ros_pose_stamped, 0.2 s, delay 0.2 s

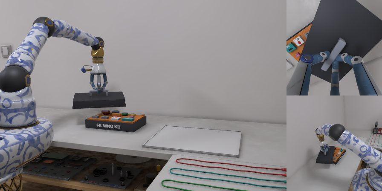R 617 -63 180, 0 -1 -100, 88 48 0, 12, tips 0 -21 146, 7 8 143, -7 8 142. Base. Camera -861 -835 401, 93 33 -15, 33 -94 -1
pose: {position: {x: 0.6170, y: -0.0629, z: 0.1797}, orientation: {x: 0.510, y: 0.860, z: -0.002, w: 0.003}}
gripper: {position: 0.0119}
thumb: {thumb_x: 0.0000, thumb_y: -0.0209, thumb_z: 0.1463}
index: {index_x: 0.0066, index_y: 0.0078, index_z: 0.1426}
middle: {middle_x: -0.0075, middle_y: 0.0077, middle_z: 0.1421}
base: {forward: 0.0000, left: 0.0000, turn_left: 0.000}

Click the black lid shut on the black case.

pose: {position: {x: 0.5860, y: -0.1558, z: 0.1803}, orientation: {x: 0.673, y: 0.740, z: -0.003, w: 0.000}}
gripper: {position: 0.0000}
thumb: {thumb_x: 0.0000, thumb_y: -0.0069, thumb_z: 0.1394}
index: {index_x: -0.0004, index_y: -0.0012, index_z: 0.1365}
middle: {middle_x: -0.0008, middle_y: 0.0005, middle_z: 0.1372}
